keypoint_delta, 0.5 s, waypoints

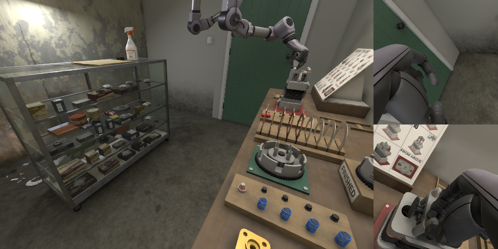R 609 109 925, 0 100 0, 75 0 -66, 6, tips 14 34 124, 21 57 126, 5 54 125, -12 43 56, -28 40 51. L 425 -54 1535, 0 100 0, -94 0 -33, 13, tips 15 -27 109, 23 -66 110, 5 -43 74, -11 -40 66, -27 -37 59. Base. Camera 1143, 0 46 89, 100 -1 0

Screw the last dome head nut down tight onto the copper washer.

R500501501495500500507499499t500497500i500503500m500504500r500500500l500500500 L500500500496500499505500502t500500499i500500500m500500500r500500500l500500500
